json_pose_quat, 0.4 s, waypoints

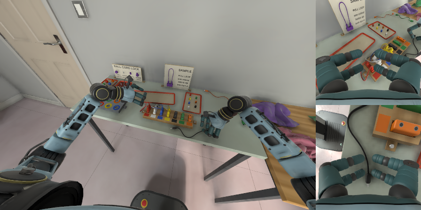R 486 -155 8, -7 37 -93, 98 20 0, 13, tips 19 -15 109, 19 15 109, -19 14 109, -19 -15 109. L 548 187 143, 63 -62 -47, -70 -72 -1, 21, tips 19 19 109, 19 -19 109, -19 -19 109, -19 19 109. Base. Camera 131 18 513, 69 16 -71, 22 -97 0
{"right": {"position": [0.486, -0.155, 0.008], "rotation": [0.149, -0.622, -0.759, -0.122], "gripper": 0.013, "thumb": [0.019, -0.015, 0.109], "index": [0.019, 0.015, 0.109], "middle": [-0.019, 0.014, 0.109], "ring": [-0.019, -0.015, 0.109]}, "left": {"position": [0.548, 0.187, 0.143], "rotation": [0.192, 0.793, -0.325, 0.478], "gripper": 0.021, "thumb": [0.019, 0.019, 0.109], "index": [0.019, -0.019, 0.109], "middle": [-0.019, -0.019, 0.109], "ring": [-0.019, 0.019, 0.109]}, "base": [0.000, 0.000, 0.000]}

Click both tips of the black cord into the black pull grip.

{"right": {"position": [0.486, -0.155, 0.000], "rotation": [0.148, -0.625, -0.757, -0.122], "middle": [-0.019, 0.015, 0.109]}, "left": {"position": [0.548, 0.186, 0.143]}}
